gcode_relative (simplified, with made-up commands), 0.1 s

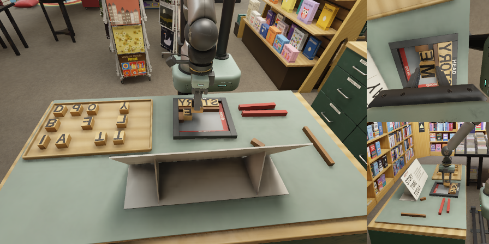R 380 -46 82, 0 -1 -100, -99 10 0, 39. Camera 896 -152 498, -71 8 -70, 10 100 2

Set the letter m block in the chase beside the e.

G91 G1 X0.2 Y0.8 Z-1.4 A0.0 B0.0 C0.3 S29.9
